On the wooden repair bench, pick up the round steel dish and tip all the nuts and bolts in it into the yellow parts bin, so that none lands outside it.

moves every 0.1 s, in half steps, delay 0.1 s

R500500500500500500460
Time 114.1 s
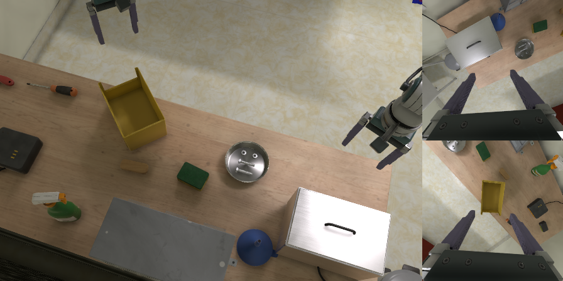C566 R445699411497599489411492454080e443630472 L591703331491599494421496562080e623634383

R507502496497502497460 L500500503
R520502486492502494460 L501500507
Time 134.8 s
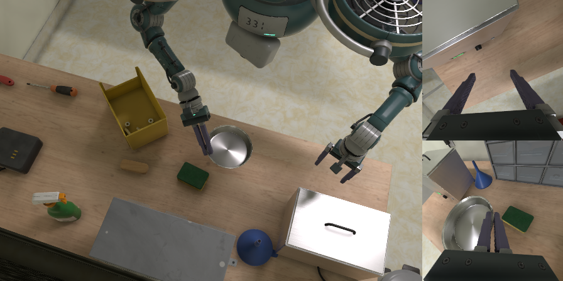C566 R505780360533564430407536489006e458725447 L596776346491599494421496562080e635704391

R568592484500484500500
R548590489
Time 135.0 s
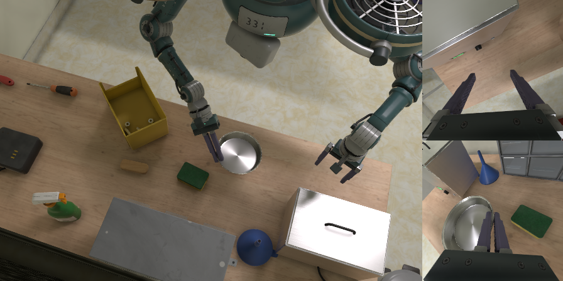C566 R514789358537563432408536484006e465729442 L596776346491599494421496562080e635704391

R527576496501494501500
R513558502
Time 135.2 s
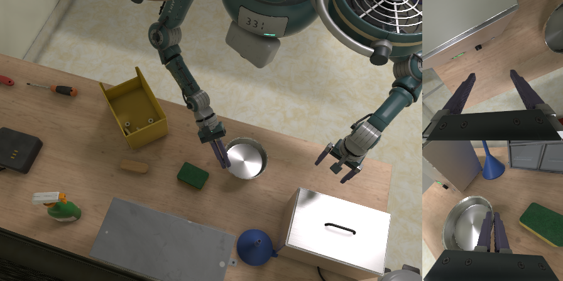C566 R519798356539563433409536481006e471731437 L596776346491599494421496562080e635704391

R501536501
R500522503
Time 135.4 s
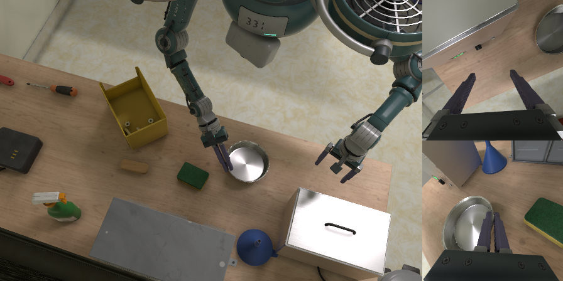C566 R520804356540563434409536480006e476732434 L596776346491599494421496562080e635704391

hold
R501504501
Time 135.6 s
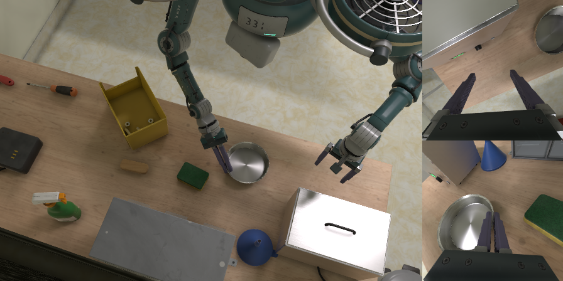C566 R520806356540563434409536480005e477732433 L596776346491599494421496562080e635704391

hold
hold
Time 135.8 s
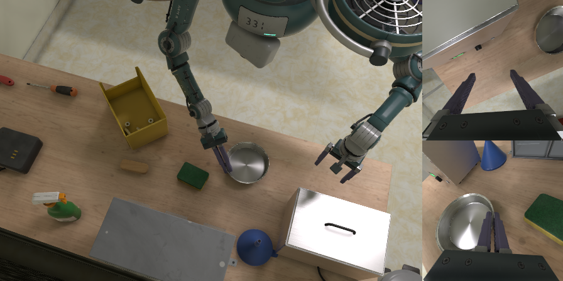C566 R520806356540564434409536480005e477732433 L596776346491599494421496562080e635704391

R501504501501502499514
hold
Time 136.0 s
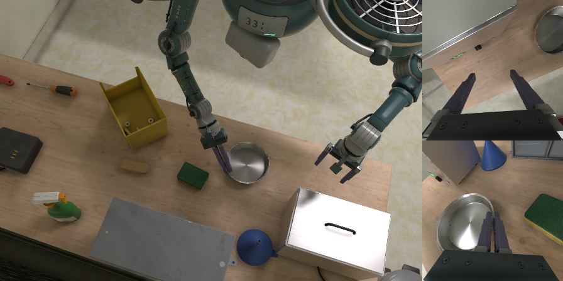C566 R520806356540564434409536480005e477732433 L595776345491599494421496562080e635704391

hold
hold
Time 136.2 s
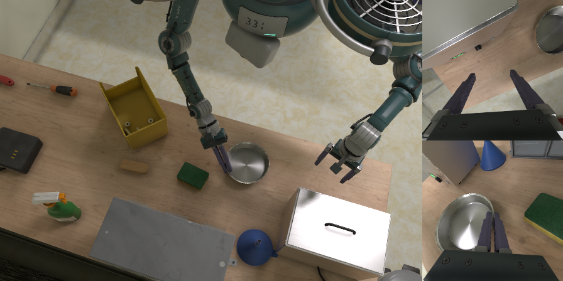C566 R520806356540563434409536480008e477732433 L595776345491599494421496562080e635704391

hold
hold
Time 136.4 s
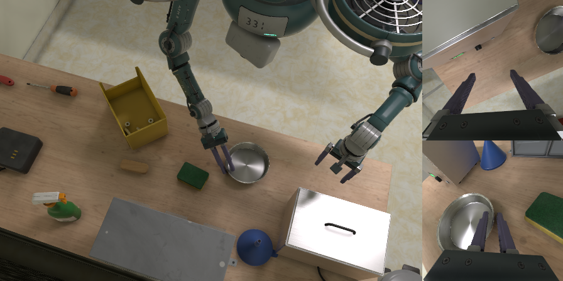C566 R521807356540564434409537480019e478732433 L596776346491599494421496562080e635704391

R499496501
R493484504
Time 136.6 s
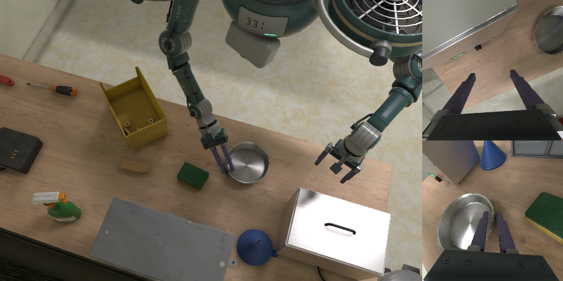C566 R520807356540564434409537481019e478732433 L596776345491599494421496562080e635704391

R484466510500500500540
R472438517500500500540
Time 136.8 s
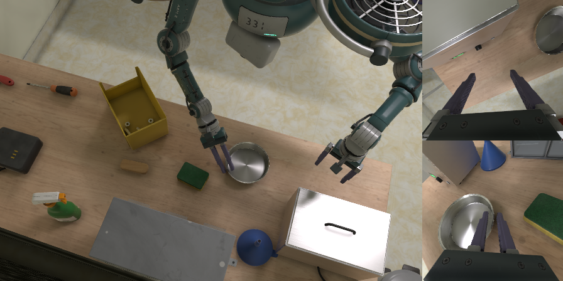C566 R520805357540564434409536481019e476732434 L596776345491599494421496562080e635704391

R462418524500500500540
R456408527500498500540
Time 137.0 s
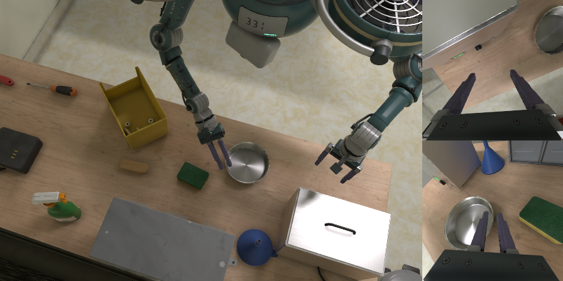C566 R517798358539564434409536481022e471731437 L596776345491599494421496562080e635704391

R460414525500498500540
R470432518500500500540e453468527
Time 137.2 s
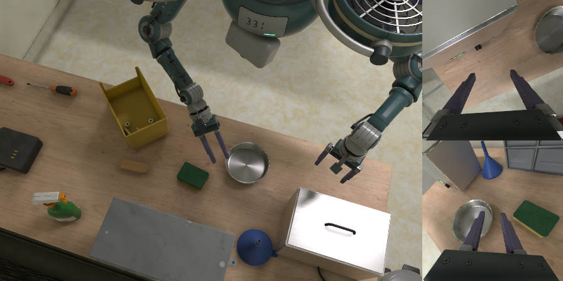C566 R512789361540564434409536480040e463727441 L596776346491599494421496562080e635704391

R483456511500500500536e474482520
R493480504
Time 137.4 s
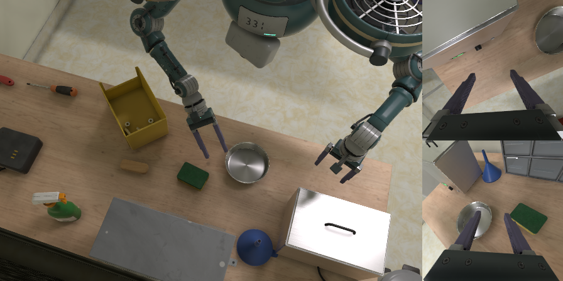C566 R509783363539564434409536480058e457723444 L596776345491599494421496562080e635704391

hold
hold
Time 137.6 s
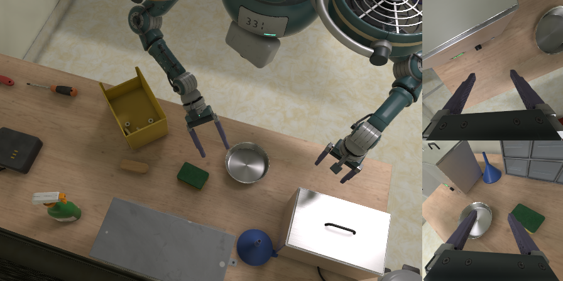C566 R509781363540564434409536480076e456722445 L596776346491599494421496562080e635704391

hold
hold
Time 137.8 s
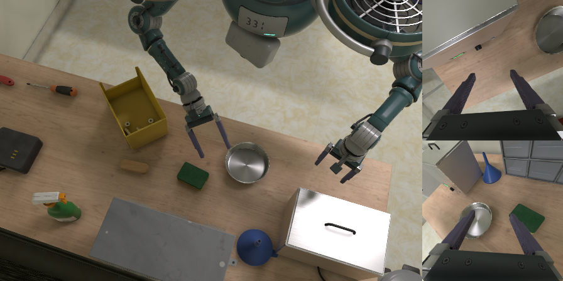C566 R509781363540564434409536480080e456722445 L596776346491599494421496562080e635704391

hold
hold
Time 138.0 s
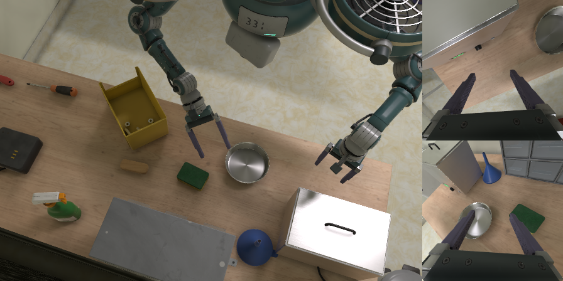C566 R509781363540564434409536480080e456722445 L596776345491599494421496562080e635704391

hold
hold
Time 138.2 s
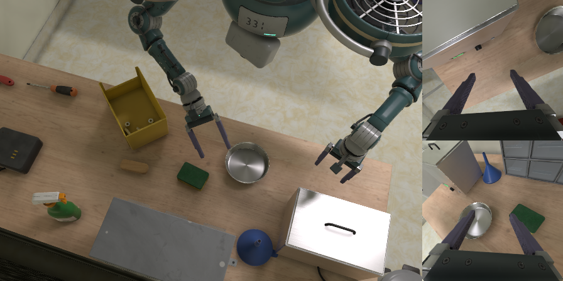C566 R509781363540564434409536480080e456722445 L596776345491599494421496562080e635704391

hold
hold
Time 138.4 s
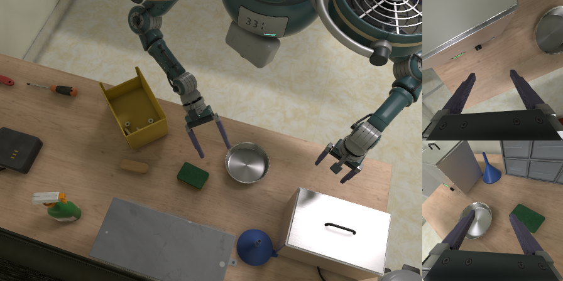C566 R509781363540564434409536480080e456722445 L596776345491599494421496562080e635704391

done
